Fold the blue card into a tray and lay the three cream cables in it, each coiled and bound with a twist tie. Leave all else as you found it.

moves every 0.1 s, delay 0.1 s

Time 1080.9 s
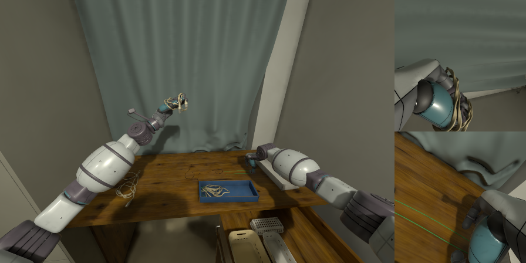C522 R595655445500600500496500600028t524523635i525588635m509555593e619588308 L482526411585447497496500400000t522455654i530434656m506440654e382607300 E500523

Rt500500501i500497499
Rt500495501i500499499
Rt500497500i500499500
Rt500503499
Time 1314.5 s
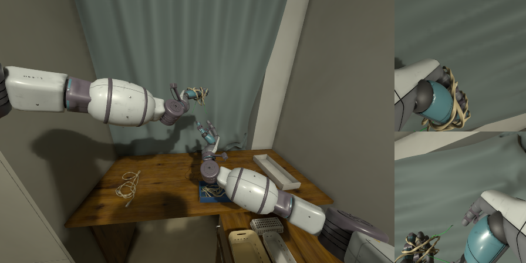C522 R509558416456425549554522581057t521505653i521610655m508554593e607605308 L508520430589483542543500410000t523451655i531435656m506438654e392503312 E500523

R508492499501515488500e502492504 L508502499
R507492499500515487500e502490505 L507502500
R507492499500515487500e501491504 L507501500
R507492499500514488500e500493503 L507501499
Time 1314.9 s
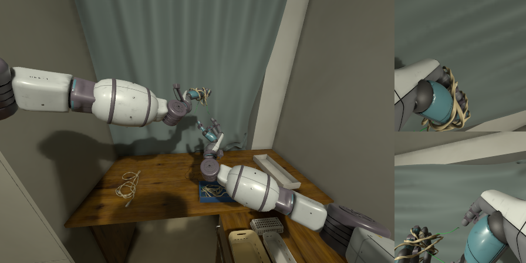C522 R512555416454433558573509568057t521505653i521610655m508554593e608601309 L511520429589483541542500409000t523451655i531435656m506438654e393503313 E500523

R507491498500514488500e500493504 L507501499
R506491498499515488500e500493504 L507501499
R506493499499514489500e499493504 L507501499
R503495500499509493500
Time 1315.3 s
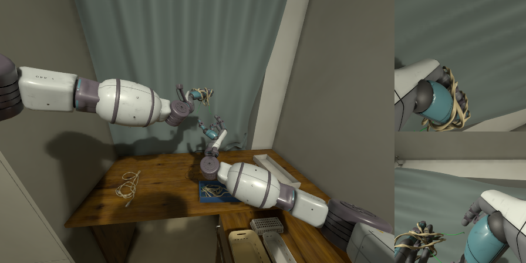C522 R516552416457443570587493548057t521505653i521610655m508554593e609598310 L515521429589483541542500409000t523451655i531435656m506438654e396503315 E500523

L501501500
hold
hold
L500499500
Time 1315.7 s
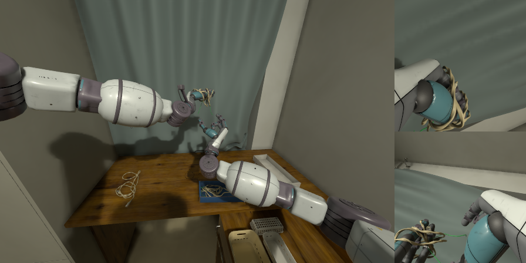C522 R517551416459446574590488541057t521505653i521610655m508554593e608597311 L516521429589483541542500409000t523451655i531435656m506438654e396503315 E500523

hold
hold
R495494507
R490489513
R488487515
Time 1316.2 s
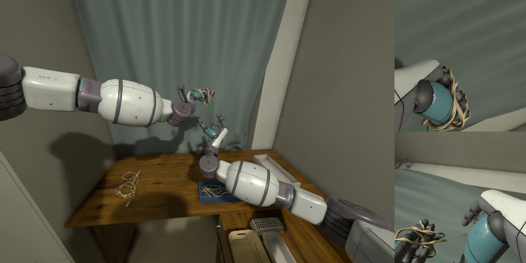C522 R516550417459446573590488542057t521505653i521610655m508554593e607597312 L516521429589483541542500409000t523451655i531435656m506438654e396503315 E500523

R489491514
R492491512
R494491510e492493508
R495492509e493493507
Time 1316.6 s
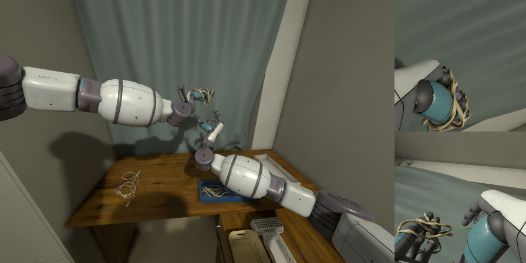C522 R512545423459446573590488542057t521505653i521610655m508554593e602595316 L516521429589483541542500409000t523451655i531435656m506438654e397503315 E500523

R496494508e494495505
R497496505
hold
hold
